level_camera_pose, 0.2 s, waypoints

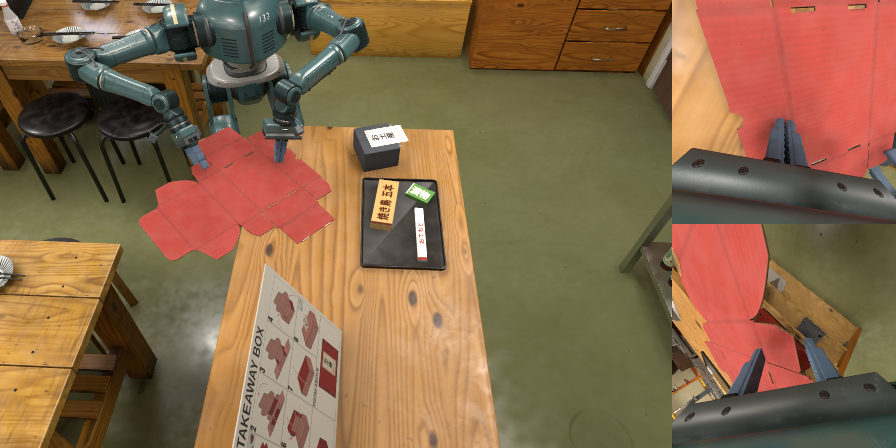R -411 1083 1137, 42 77 -48, -51 64 58, 56. L -177 1072 1160, -18 95 -25, -93 -25 -28, 3. Base. Camera 1940, 0 77 64, 100 0 0
R397771534542577452449564558056 L456768540482595475407475472003 B500500500

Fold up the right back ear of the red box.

R400773532542577452449563558056 L456770541482596477407475472007
